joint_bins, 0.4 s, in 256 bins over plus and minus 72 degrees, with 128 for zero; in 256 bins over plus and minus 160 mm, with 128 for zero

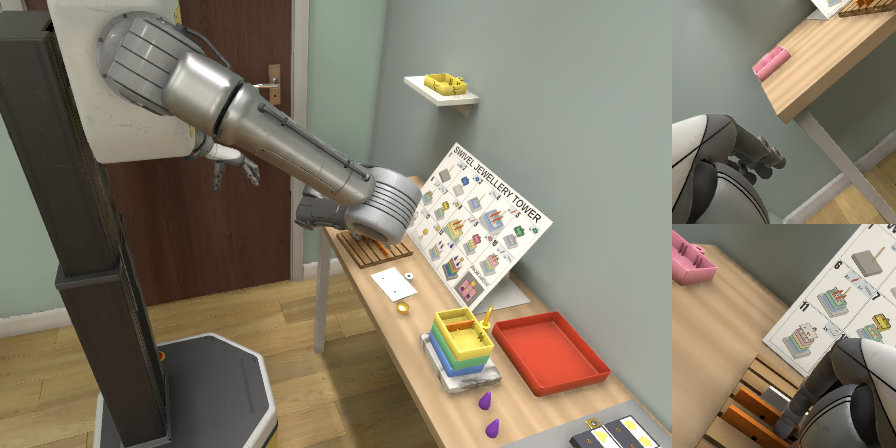R joints 55 32 -107 105 -1 -73 115, 533 -29 833, 14 1 -99, 98 10 14, 3, tips 16 37 134, 17 65 135, 7 47 80, -11 43 71. L joints -50 11 -12 134 0 -40 0, 245 311 833, 13 5 -99, -99 5 -13, 104, tips 9 10 133, 25 -112 135, 7 -113 135, -11 -113 131. Torso joints 859. Base. Camera 101 -895 1550, 31 75 -58, 94 -33 6

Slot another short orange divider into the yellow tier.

128 128 128 128 128 128 128 0 129 133 128 129 124 128 128 128 128 128 128 128 128 128 128 128 128 128 128 255 128 128 128 128 128 128 128 128 128 128 128 128 128 128 128 128
